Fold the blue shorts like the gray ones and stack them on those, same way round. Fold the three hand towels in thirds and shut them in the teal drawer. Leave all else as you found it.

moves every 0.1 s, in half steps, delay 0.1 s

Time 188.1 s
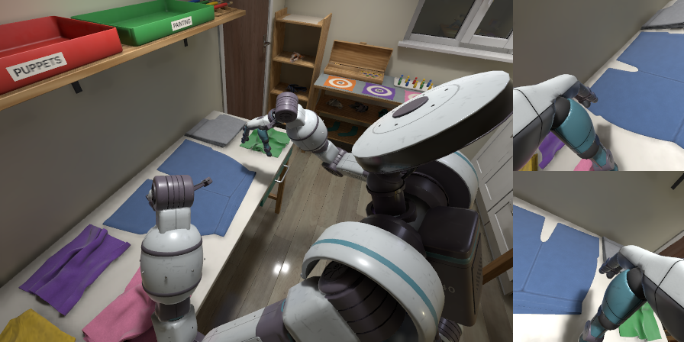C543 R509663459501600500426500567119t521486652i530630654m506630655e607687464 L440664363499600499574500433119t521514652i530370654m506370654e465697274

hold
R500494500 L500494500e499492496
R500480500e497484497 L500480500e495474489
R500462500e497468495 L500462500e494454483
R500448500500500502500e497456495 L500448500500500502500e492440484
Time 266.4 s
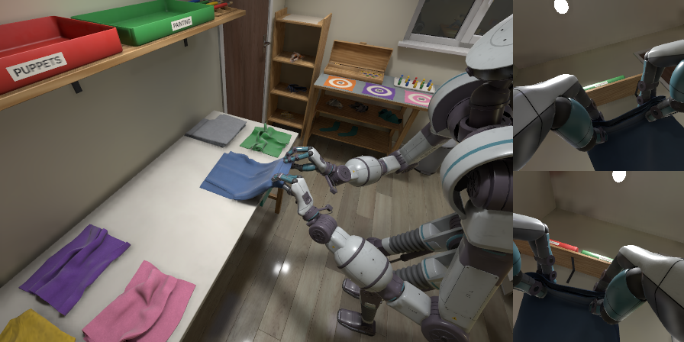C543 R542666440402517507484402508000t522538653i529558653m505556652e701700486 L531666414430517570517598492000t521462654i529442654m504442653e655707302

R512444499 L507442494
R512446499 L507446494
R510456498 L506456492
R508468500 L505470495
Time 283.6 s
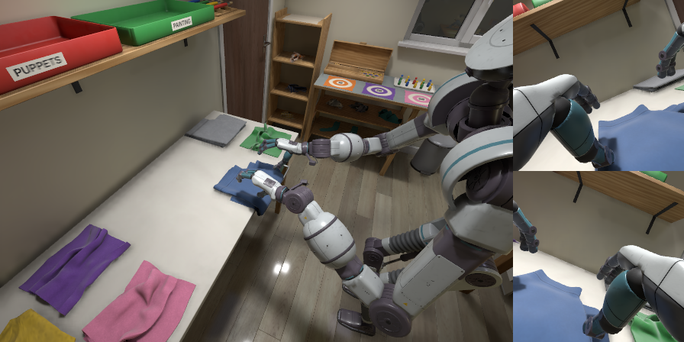C543 R530691468433574508431435532085t521505653i530611655m506611655e687691503 L509691422451574545569565468085t521495653i530389655m506389654e624708309

R589506461513502528500e612532438 L589506459511500526500
R579508463513502528500 L579508463511500528500
R567512471513502528500 L569514470513500528500
R556520475512502530500e594532398 L557522473514498530500
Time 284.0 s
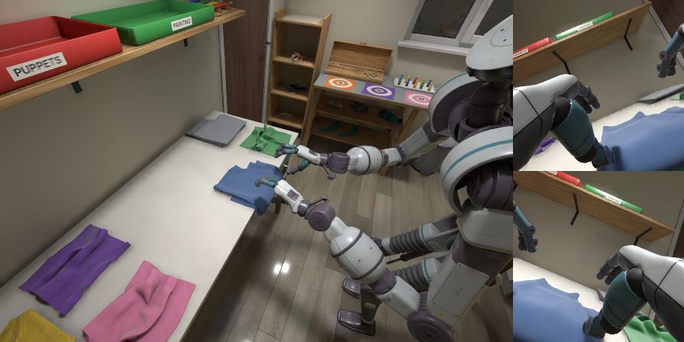C543 R546691461421559514445420525085t521505653i530611655m506611655e710697489 L525691415438559551555580474085t521495653i530389655m506389654e653708304

R546532480511500528500e581524403 L546532480513498528500
R541544481513500526500e556508446 L541540483513500526500
R535552483513502526500e527490508 L535548485513500526500
R529560484513500528500e500482541 L531560486513500528500
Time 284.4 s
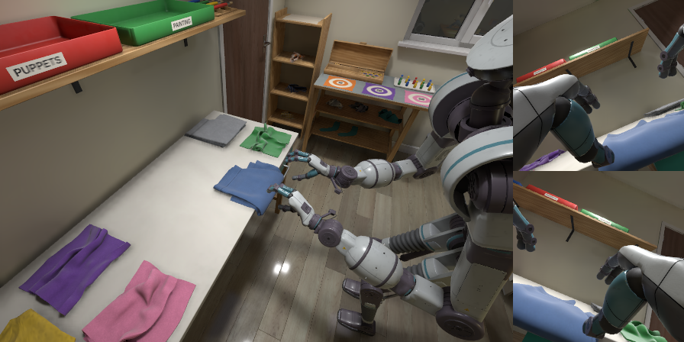C543 R555698457411542519462409518085t521505653i530611655m506611655e722699479 L534697411428541556538591482085t521495653i530389655m506389654e675707312

R520568491514500530500e481486540 L523568492514500530500
R507572496514500530500e460496529 L510574498513500528500e514504554
R492566500510498524500e447502526 L495568503510500524500e480510536
R481554505508498516500e449506517 L483554506508500516500e464514520
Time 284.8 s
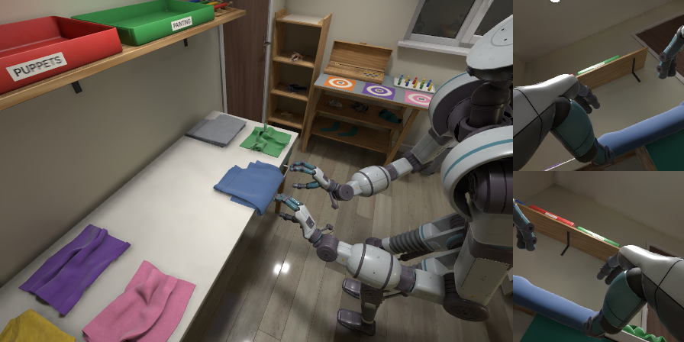C543 R557710456405521521481402509085t521505653i530611655m506611655e715697486 L536710410422521559519598490085t521495653i530389655m506389654e680707323

R481536507504500509500e462506506 L481534507504500509500e465512509
L489516505e480506501
L498506500500500500500e493502498
hold
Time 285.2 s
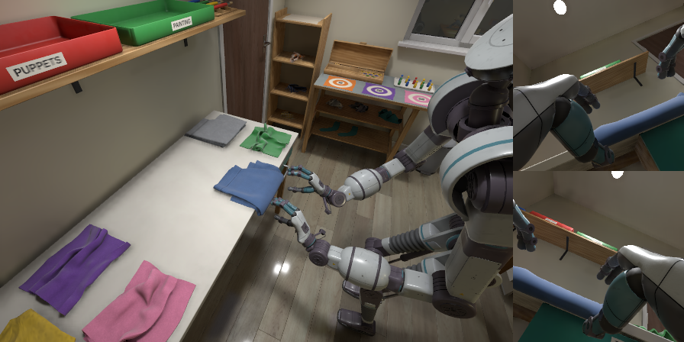C543 R555714457404516522485401507085t521505653i530611655m506611655e710698487 L534714411421516559515599493085t521495653i530389655m506389654e675709324

R500502500500500500500 L500500500
hold
hold
hold
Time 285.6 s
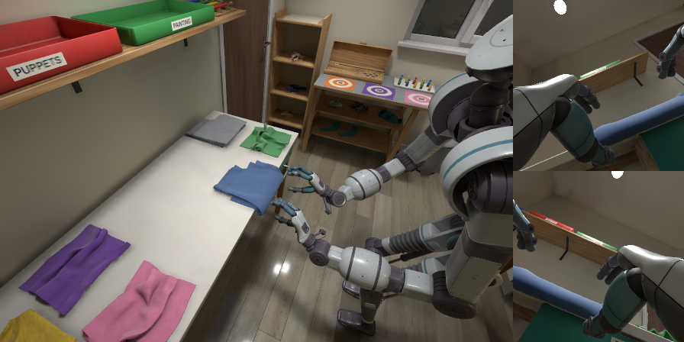C543 R554714457404516522485401507085t521505653i530611655m506611655e710698487 L534714411421517559515599493085t521495653i530389655m506389654e675709324

R493502504t500499500i500501500m500501500 L493504504t500501500i500499500m500499500
R484504508t500498500i500502500m500502500 L484506510t500502500i500497500m500497500
R472508511t500497500i500503500m500503500 L473508515t500503500
R464508513t500498500i500502500m500502500 L468510519t500502500
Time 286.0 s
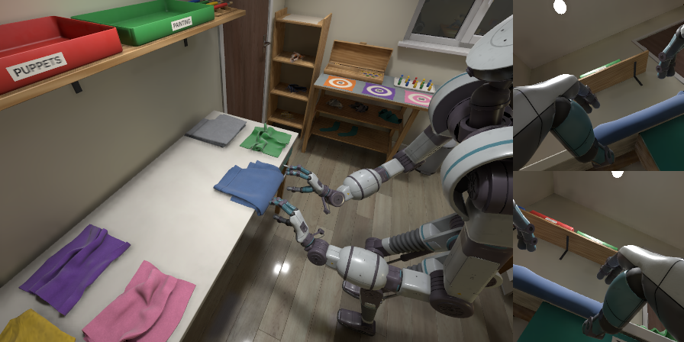C543 R552715458404516522485401507087t521504653i530612655m506612655e709698487 L531715412421516559515599493088t521496654i530388655m506388654e673709325

R463504516t500498500i500502500m500502500 L465508517t500502500i500499500m500499500
R463500516 L463502518i500499500m500499500
R463500516 L463500518
R462500514 L465500517
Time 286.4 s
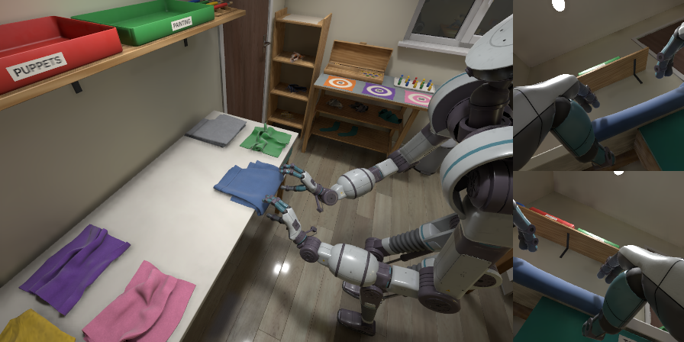C543 R543716461404516522485401507091t521502653i530614655m506614655e700700487 L523716416421516559515599493092t521498653i530386655m506386654e664711329

R470500512 L472500513
R480500509 L480500509
hold
hold
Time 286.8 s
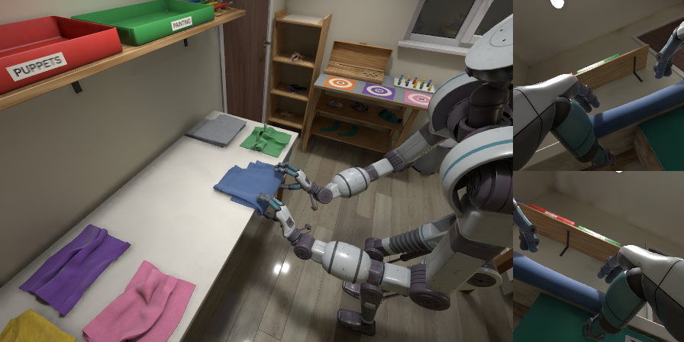C543 R539716463404516522485401507091t521502653i530614655m506614655e697700487 L518716419421517559515599493092t521499653i530386655m506386654e660712331

L500500500
hold
hold
hold
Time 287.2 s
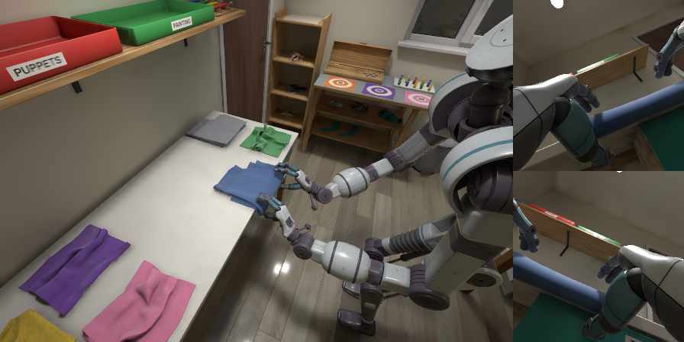C543 R539716463404516522485401507091t521502653i530614655m506614655e697700487 L518716419421517559515599493092t521499653i530386655m506386654e660712331

R500498500t500502500i500498500m500497500 L502498500t500498500i500502500m500502500
R500496500t500504500i500499500m500499500 L502496500t500497500
R500494500t501516501i499492501m500495500 L502496500t501485501i500510501m500506500
Rt500502500i500499500m500498500 L500496500t500499500i500502500m500502500
R500496500t500502500i500498500m500495500 L500496500t500499500i500503500m500505500
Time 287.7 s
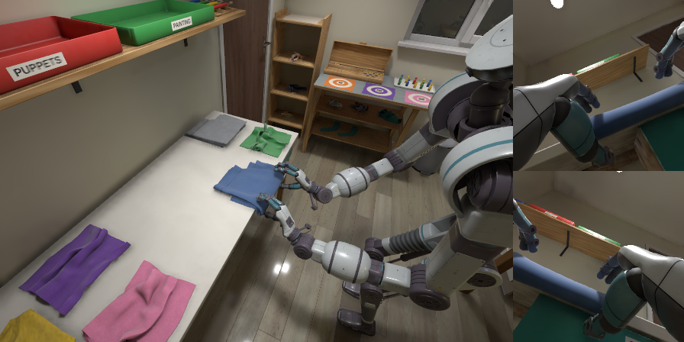C543 R539715463404516522485401507084t521507653i530612655m506612655e697700487 L518715418421517559515599493085t521494654i530389655m506388654e660712331

R500496500t500500499i500499499m500495500 L500496500t500501499i500502499m500505500
R500494500i500494499m500495500 L500496500
R500494500t500503500i500497500m500495500 L500496500t500497500i500504500m500505500
Rt500504500i500496500m500495500 L500496500t500496500i500505500m500505500
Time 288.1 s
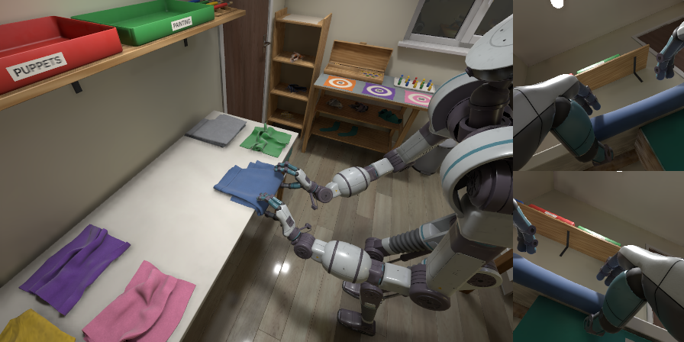C543 R539715463404516522485401507075t522511653i530607655m506606655e697700487 L518715418421517559515599493077t522491653i530394654m506394655e660712330

R500496500t500505500i500495500m500495500 L500496500t500496500i500505500m500505500
R500496500i500496500m500495500 L500496500t500496500i500505500m500505500
R500494500t500504500i500495500m500496500 L500496500t500496500i500504500
Rt500504500i500497500m500498500 L500496500t500496500
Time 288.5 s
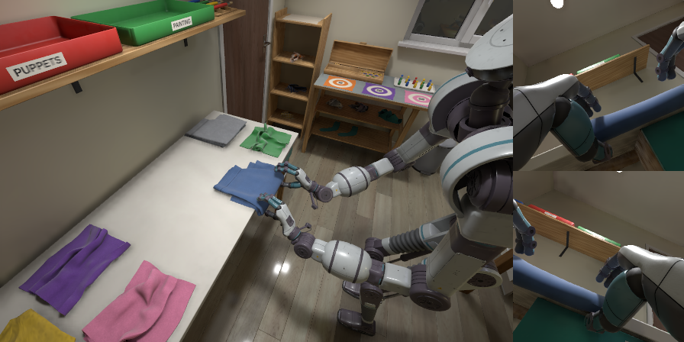C543 R539713463404516522485401507064t522516653i530602655m506600655e697700488 L518714418421517559515599493066t522487653i530400655m506401655e660712330

Rt500515499i500490499m500495499 Lt500496500
Rt499501500i500498500m500499500 Lt500493500i500505500m500503500
Rt500506499i500494499m500496499 Lt500486499i500510499m500506499
Rt500496500i500501500m500499500 Lt500499500i500502500m500502500
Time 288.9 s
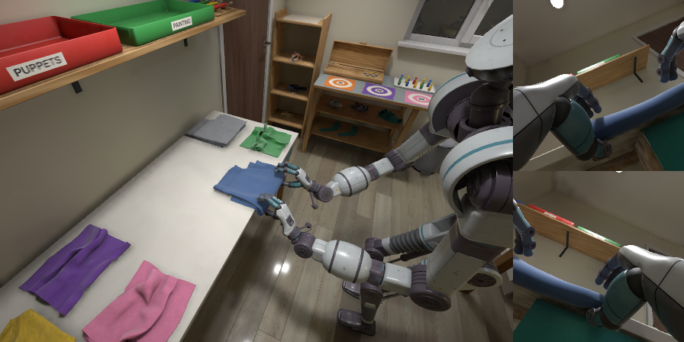C543 R539713463404516522485401507052t521523653i530595654m506596654e697700488 L518713418421517559515599493057t522481653i530404655m506403655e660712330

R500498500t500500501i500499500 L500498500t500499500i501500500m500502500
Rt500499501m500501501 Lt500499500i500501500
Rt500508499i500495500m500498500 L500498500t500491499i500506500m500503500
Rt500502499i500499500m500499500 Lt500499500i499500500m500501500
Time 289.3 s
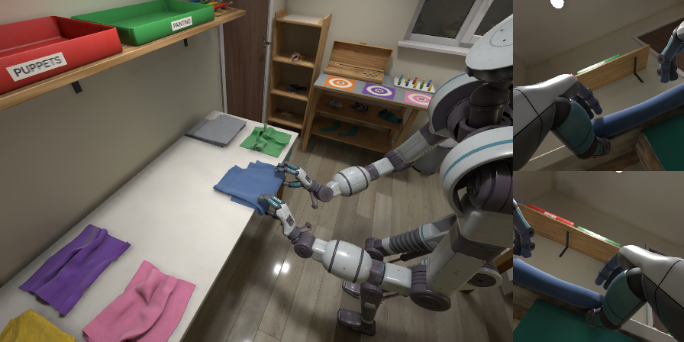C543 R539713463404516522485401507052t521522654i530595654m506595654e697700488 L518713418421517559515599493051t522478653i530407654m506406654e660712330

Rt500502500i500497500m500496500 Lt500493499i500504500m500504500
R500498500t500503500i500498500m500499500 L500498500t499501500i500499500m500501500
Rt501515498i500490499m500495499 Lt500497500i500502500
Rt500501500i500499500m500498500 Lt500502500i500499500m500501500
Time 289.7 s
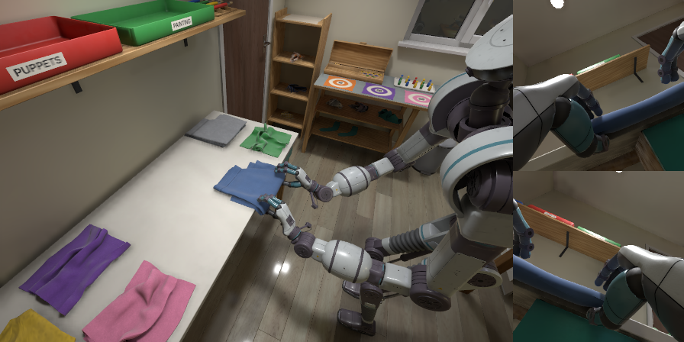C543 R539713463404516522485401507045t521526653i530591654m506593654e697700488 L518713418421517559515599493041t522472653i530411654m506409654e660712330

Rt500503500i500497500m500497500 Lt500500501i500501500
R500498500t501511498i500492499m500494499 L500498500t500501500i500499500m500501500
Rt500498501i500500501m500498501 Lt501487498i500508499m500504499
Rt500502500i500499500m500499500 Lt502473493i500517496m500509498
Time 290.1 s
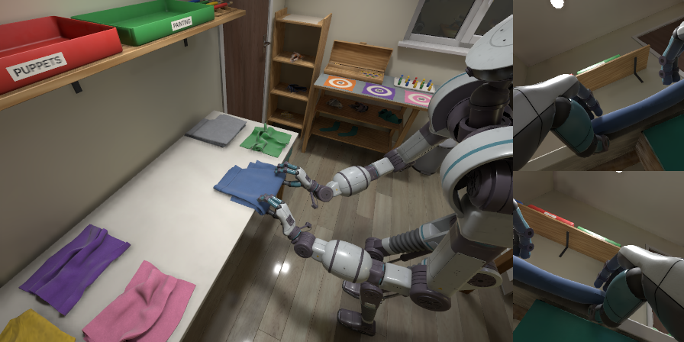C543 R539712463404516522485401507033t522533652i530585654m506589654e697700488 L518713418421517559515599493042t521473653i530411654m506410654e660712330

Rt499494502i500502501m500500501 Lt503465489i500523494m500512497
R500498500m500499500 Lt503472490i500518494m500511497
Rt500504499i500497499m500498499 L500498500t502483494i500513496m500509498
R500498500t500502500i500499500m500499500 Lt501486495i499512497
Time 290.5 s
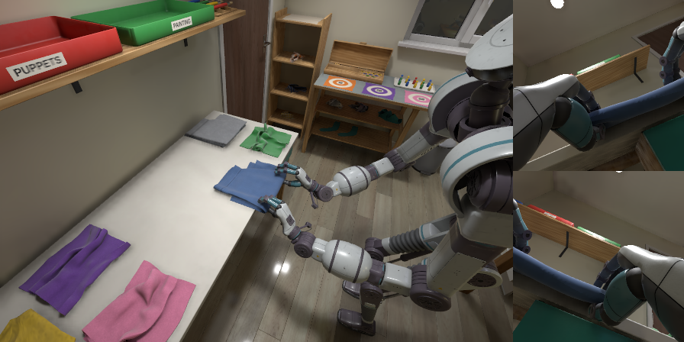C543 R539712463404516522485401507033t522532653i530584655m506587654e698700488 L518712419421517559515599493006t523449648i530425651m506421652e660712330

R500498500i500498500m500496500 Lt501489497i499511498m500504500
Rt500508498i500496499m500498499 Lt500494499i500509499
Rt502522494i500486496m500493498 L500498500t500499500i500506499m500502500
Rt500499500i500500501m500499500 Lt499501501i500504499m500502500
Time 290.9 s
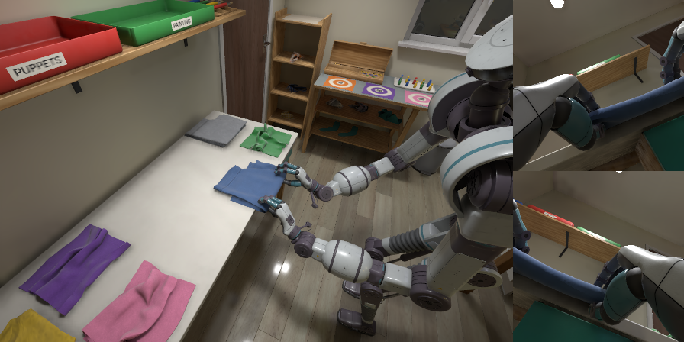C543 R539712463404516522485401507023t522538652i530580654m506583653e698700488 L519712418421517559515599493006t523450650i530426653m506423653e660712330

Rt500501500i500499500m500499500 Lt499502502i500502500m500501501
Rt498490503i500506502m500502502 Lt499502502i500501500m500500501
R502498500i500501501m500498501 Lt500503501i500499500
Rt500505499i500496499m500498500 L500498500t500506501i500497501m500498501
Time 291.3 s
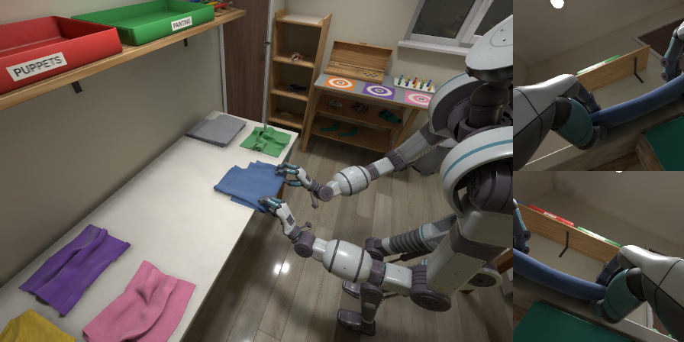C543 R539712463404516522485401507021t522539653i530579654m506582654e698699488 L519712418421517559515599493010t522455652i530426654m506423654e660712330

Rt502520494i500486496m500493498 Lt499508501i500495501
Rt500499500i500501500m500499500 Lt499507501m500498500
Rt499492502i500505502m500500501 Lt499505501
Rm500501501 Lt500499500i500502500m500502500
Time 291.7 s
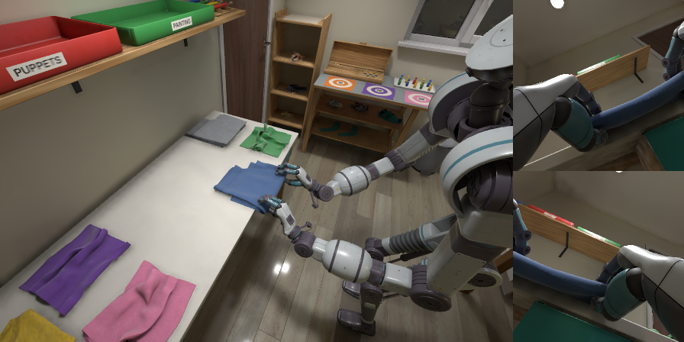C543 R539712463404516522485401507008t522547651i530573653m506578653e698699488 L519712418421517559515599493020t521462653i530422654m506422655e661712330

Rt500497501 Lt501494499m500502500
Rt501512497i500493498m500496499 Lt502485496i500508498m500505499
Rt502523493i500485495m500493497 Lt502478493i500513496m500507497
Rt503531489i500480493m500490496 Lt502477492i500514495m501508497
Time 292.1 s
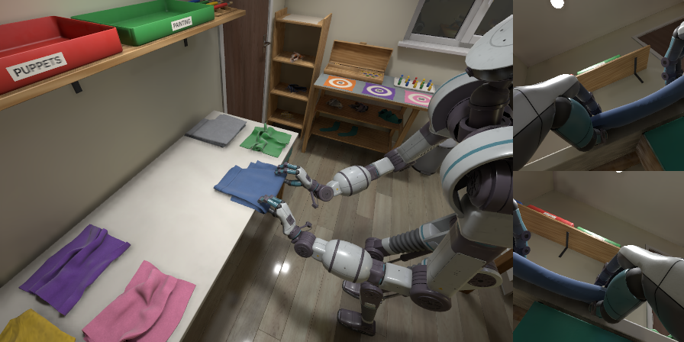C543 R539712463404516522485401507012t522543652i530575654m506577654e698699488 L519712418421517559515599493009t522455651i530426654m506424654e661712330

R500498500t503527488i499482493m500491496 Lt503474489i500518493m501509496
Rt503527488i499482493m501491497 Lt503473488i499519492m501509496
Rt503527488i499481493 Lt503473488m500510496
Rt503527488i500480492m501491497 Lt503473488i499520492
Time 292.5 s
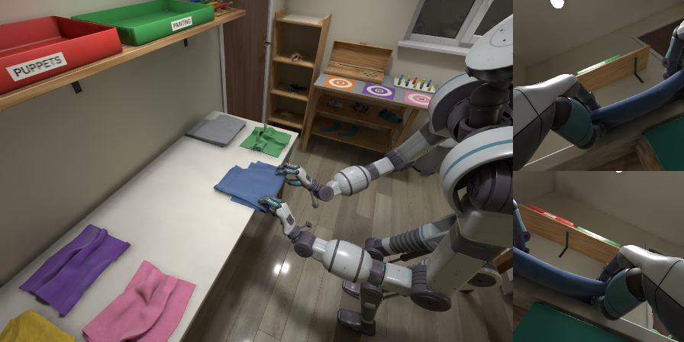C543 R539711463404516522485401507003t522549651i529572653m506574653e698699488 L518712419421517559515599493003t523451651i530427653m506427653e660712330

Rt503528487m500490496 Lt503472488
Rt503529487i500479491 Li500521492m501510496
Rm500490496 Lt503472487m501511495
Lt503472487i499522491
Rt503530487 Lt503471487
Rm501489496
Ri499478491
Rt503530486m501489495 Li499523491m500512496
Ri498477491m501489495 Lm500512495
Rt503531486
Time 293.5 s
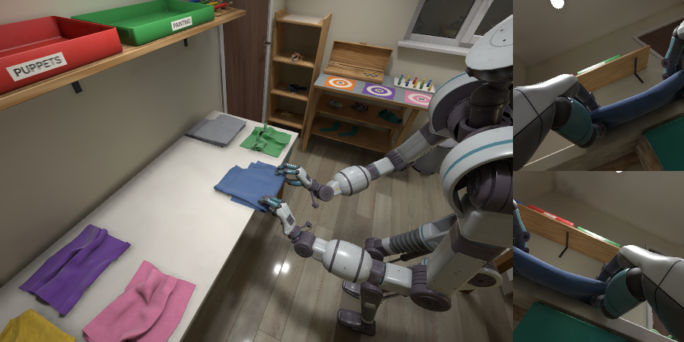C543 R539711463404516522485401507003t523549652i532572654m506573654e698699488 L519712418421517559515599493003t523450651i531427654m506427654e660712330

Rm500488495 Lt503470486i498523490m501512495
hold
R498496500i500477490 L500496500
R498482500500500498500t504532485i500476490 L498482500499500496500
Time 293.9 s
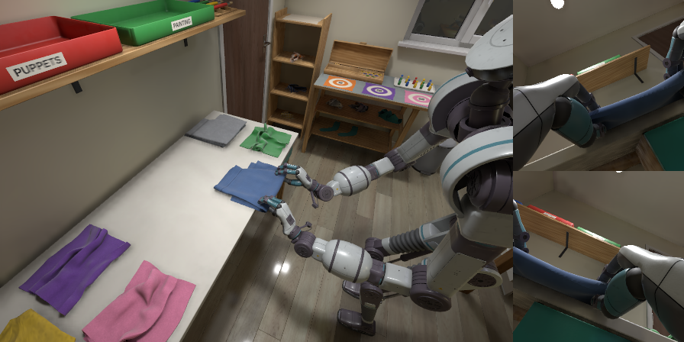C543 R539711463404516522485401507003t522548652i529572654m505572654e698699488 L519712418421517559515599493002t523450651i530427654m506428654e660712330

R496464501499500494500e514498498 L496464501499500494500
R495446503498498492500e520498497 L495444503496500493500t503469486
R493434504496498491500m501489495e518498497 L493434504496500493500
R491432504496500491500 L489432505496500491500m501512495
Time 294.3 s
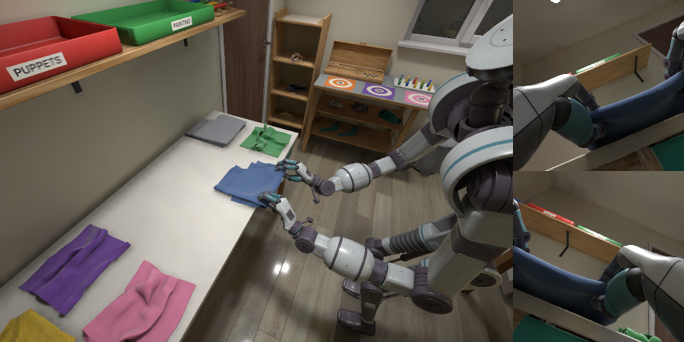C543 R538703464404521521481402508003t522548652i527572654m505571654e700699488 L518703419422521559520598491002t523450651i530427654m506428654e661712328

R487432505496500491500t504533485m501489495 L485432506496500491500i499524490
R484434508496500491500 L481434507496500491500
R480434509496500491500 L477436508496500491500
R476436512496500491500 L476438510498500490500m501512494
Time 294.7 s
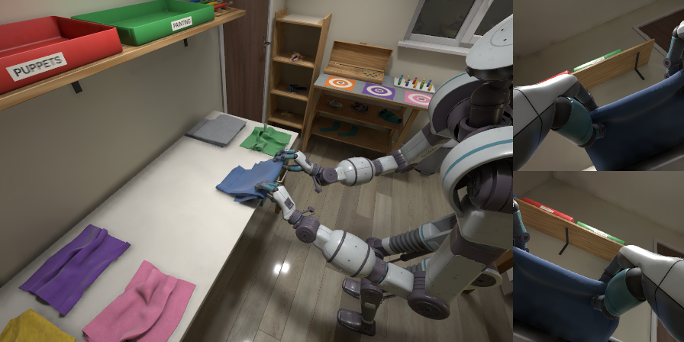C543 R534688465406529520473405512003t522548652i527572654m505571654e701700485 L514688421424529558527595487002t522451652i527427654m506428654e654712323

R472436513496500491500m501489495 L472436513498500492500
R470436514496500493500 L470436514496500493500
R470438512496500493500e460494521 L469436514496500491500
R469438514496500491500 L469438514496500491500
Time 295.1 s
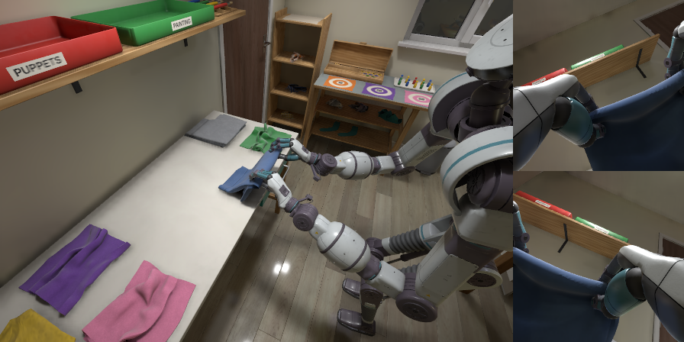C543 R528675468408535519467407515003t521548652i527572654m506571654e695701484 L507675424426536557533593485002t522451652i527427654m506428654e642712322

R470438514496500491500 L470438514496500491500
R472438513498500490500 L472436513496500491500
R474436511498500490500e446462565 L472436511496500493500
R474436511496500491500e444458564 L472436511496500493500
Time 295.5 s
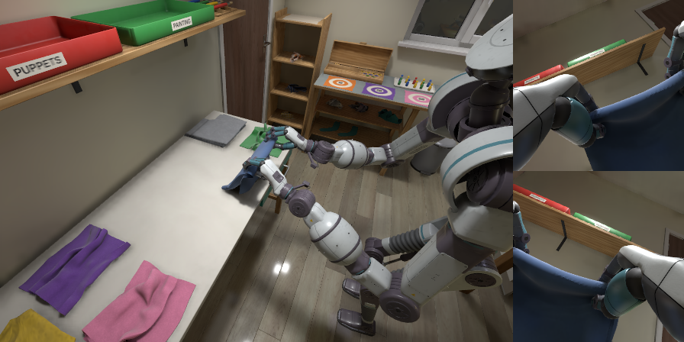C543 R522663471411542518461410517003t521548652i527572654m506571654e684695496 L501663427428542556539590482002t522451652i527427654m506428654e627711322

R472438513496500493500e445458558 L472438511496500493500
R472438511496498493500i502476490 L472436513496500493500
R474438513496498491500 L474436513496500493500
R474436511498500490500 L474436513496500493500e420476508
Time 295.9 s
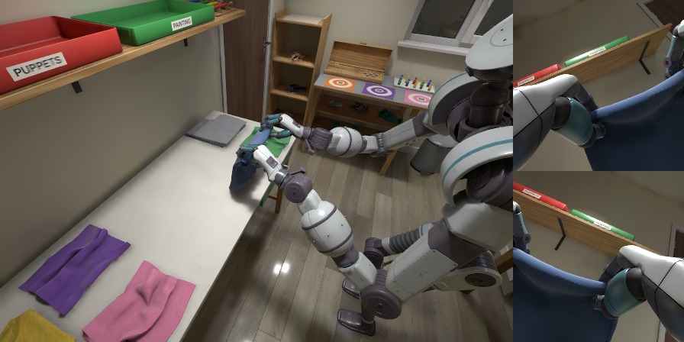C543 R516650473414547516456413520003t522548652i530571654m506571654e672687507 L496650429431548554544587480002t522451652i527427654m506428654e612708324

R476440510498500492500m501489495 L474440511498500492500
R480452509497500495500 L477452508499500494500
R487470507 L487470505499500496500
R495484503500500498500 L497486503
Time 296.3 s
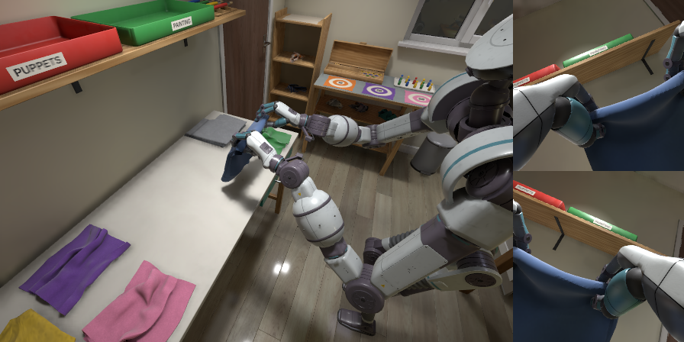C543 R511641475416552516452415522003t523547652i530571654m506571654e664681512 L491641431433552554548585478002t522451652i527428654m506429654e600704326

L500492500t504468485
hold
hold
hold
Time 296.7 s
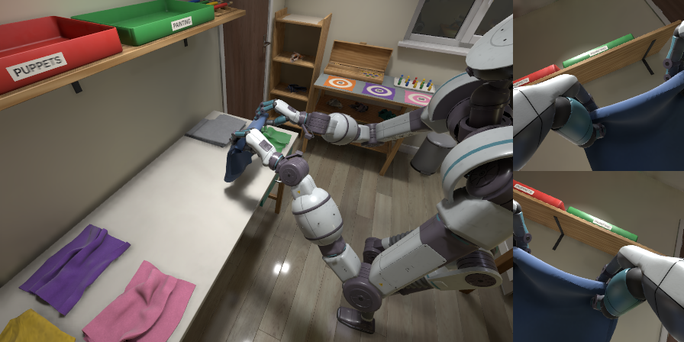C543 R511640476416552516452415522003t523547652i530571654m506571654e663680512 L491640431433551554548585478002t522451652i527428654m506428654e599703327

B502498500
B504495500
B508491500
B511486500
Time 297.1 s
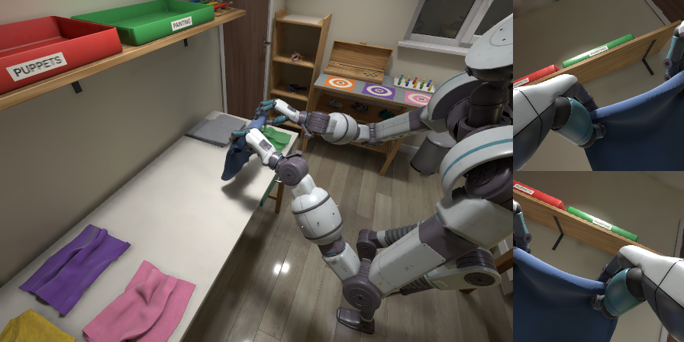C543 R511640477416552516452415522003t523547652i530571654m506571654e662680514 L490640433433551554548585479002t522451652i527428654m506428654e598703329

L499502504 B515482500
B517478500
R500500502 B520475500
B523472500
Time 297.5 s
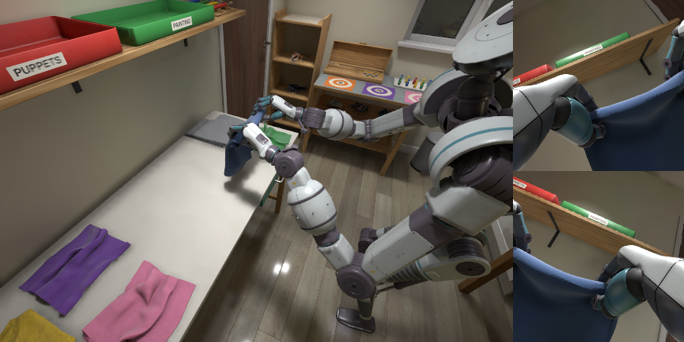C543 R508640488416552516452415522003t523547652i530571654m506571654e659680525 L487640444433551554548585478002t522451652i527428654m506428654e596703340

B525469500
B527467500
B529465500
B531463500
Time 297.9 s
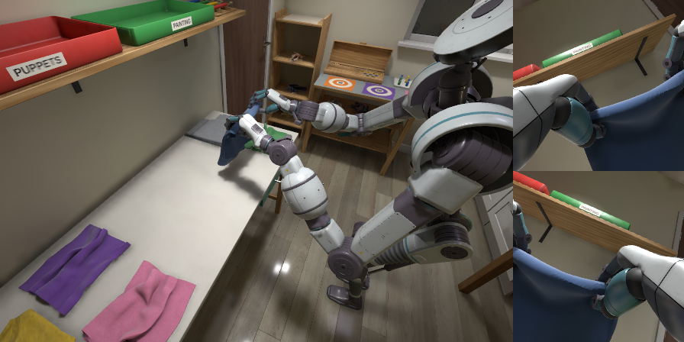C543 R503640505416552516452415522003t523547652i530571654m506571654e655680542 L483640461433551554548585478002t522451652i527428654m506428654e591703356

B531461500
B532460500
B532460499
B533460499
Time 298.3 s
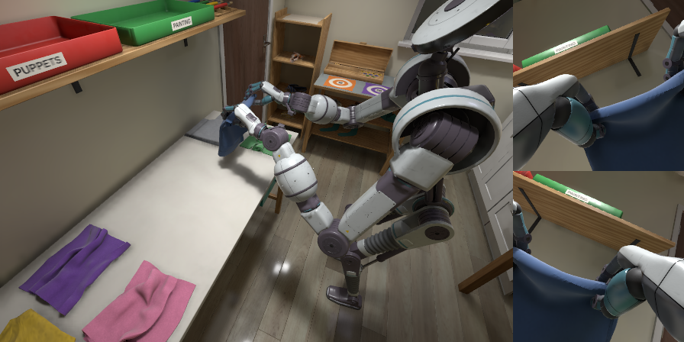C543 R498640523416552516452415522003t523547652i530571654m506571654e650680557 L478640479433551554548585478002t522451652i527428654m506428654e587703372

B532460500
B532461500
B530463500
B529465500
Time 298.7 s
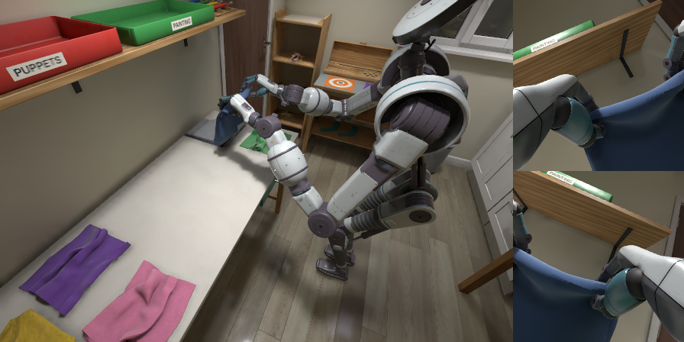C543 R492640544416552516452415522003t523547652i530571654m506571654e645680578 L472640500433551554548585478002t522451652i527428654m506428654e581703392

B527467500
B525469500
B523472500
B520475500
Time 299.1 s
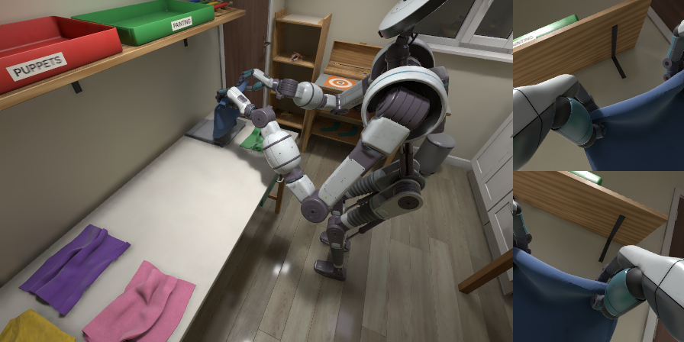C543 R487640563416552516452415522003t523547652i530571654m506571654e639680599 L467640519433552554548585478002t522451652i527428654m506428654e575703413

B517478500
B514482500
B511487500
B508491500
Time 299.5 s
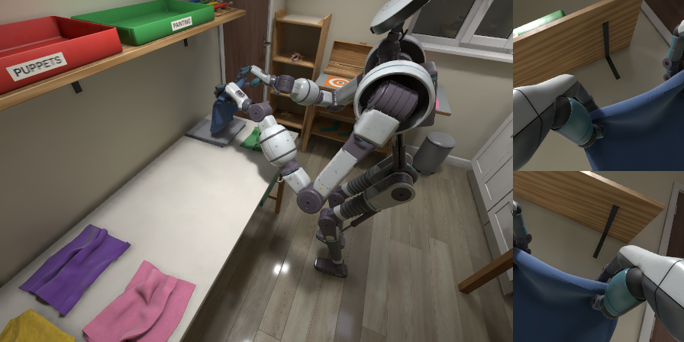C543 R485640572416552516452415522003t523547652i530571654m506571654e637680607 L464640528433552554548585478002t522451652i527428654m506428654e573703422

B505495500
hold
hold
hold
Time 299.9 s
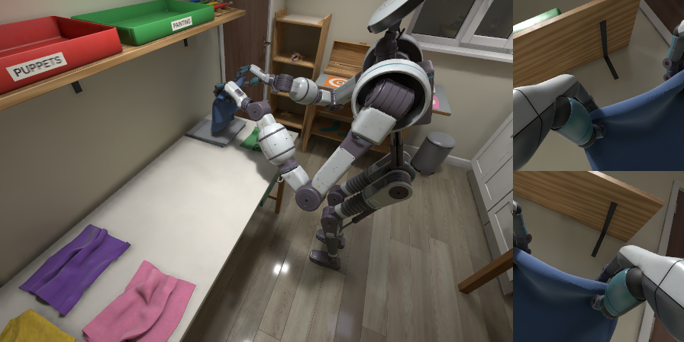C543 R484640574416552516452415522003t523547652i530571654m506571654e636680610 L463640530433551554548585478002t522451652i527428654m506428654e572703425

hold
hold
hold
hold
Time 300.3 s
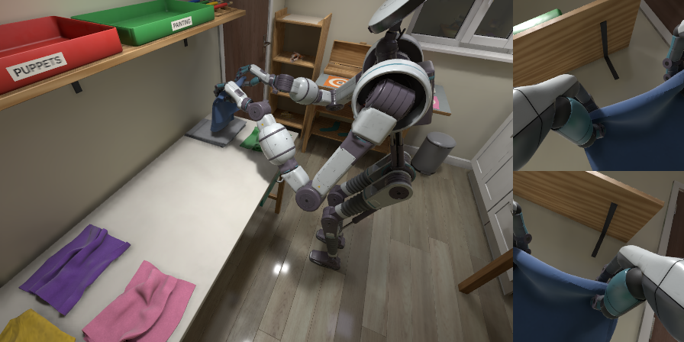C543 R484640574416552516452415522003t523547652i530571654m506571654e636680610 L464640530433551554548585478002t522451652i527428654m506428654e572703425

hold
hold
hold
hold
